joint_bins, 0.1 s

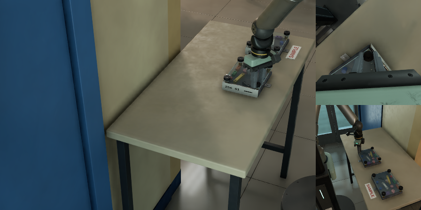R joints 27 40 -58 135 63 38 169, 122 -343 853, 0 0 -100, 85 -53 0, 23. Torso joints 520. Camera 1689 48 1849, -73 -38 -57, -44 90 -3

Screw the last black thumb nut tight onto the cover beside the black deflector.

128 128 128 128 128 128 128 88 128
